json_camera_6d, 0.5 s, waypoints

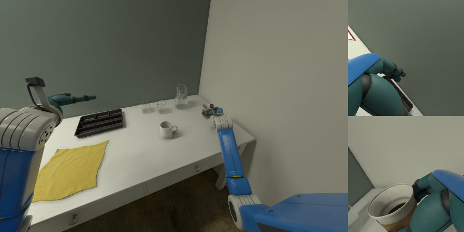R 217 -29 743, -47 -10 87, 85 -30 43, 55, tips 16 10 124, 21 80 125, 4 79 125. L -341 -68 418, 27 -38 88, 96 7 -27, 96, tips 15 12 123, 21 -106 124, 4 -106 125. Base. Head -12 35. Camera 1313, 0 -82 -58
{"right": {"position": [0.217, -0.029, 0.743], "rotation": [-0.225, -0.948, -0.226, 0.851, -0.304, 0.428], "gripper": 0.055, "thumb": [0.016, 0.010, 0.124], "index": [0.021, 0.080, 0.125], "middle": [0.004, 0.079, 0.125]}, "left": {"position": [-0.341, -0.068, 0.418], "rotation": [-0.038, -0.922, -0.386, 0.961, 0.072, -0.267], "gripper": 0.096, "thumb": [0.015, 0.012, 0.123], "index": [0.021, -0.106, 0.124], "middle": [0.004, -0.106, 0.125]}, "base": [0.000, 0.000, 0.000], "head": [-0.208, 0.612]}

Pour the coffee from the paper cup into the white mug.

{"right": {"position": [0.125, -0.015, 0.723], "rotation": [-0.288, -0.920, -0.267, 0.739, -0.391, 0.548], "gripper": 0.040, "thumb": [0.016, 0.018, 0.124], "index": [0.021, 0.075, 0.126], "middle": [0.004, 0.076, 0.125]}, "left": {"position": [-0.342, -0.068, 0.418], "rotation": [-0.038, -0.921, -0.387, 0.961, 0.072, -0.267], "gripper": 0.096, "thumb": [0.015, 0.012, 0.123], "index": [0.021, -0.106, 0.124], "middle": [0.004, -0.106, 0.125]}, "base": [0.000, 0.000, 0.000], "head": [-0.208, 0.611]}
